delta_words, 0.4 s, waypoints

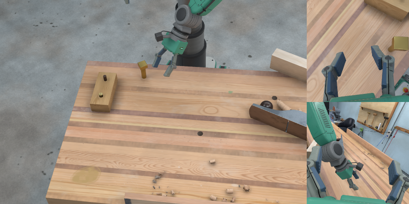R -109 1117 1409, 68 7 -73, -73 -3 -68, 116. L -63 1373 1283, -48 76 -43, -64 2 77, 54. Camera 1481, -5 77 63, 100 7 0

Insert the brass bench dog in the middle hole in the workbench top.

R right 0 tipaway 0 L left 48 down 4 away 74 tipaway 2 cw 16
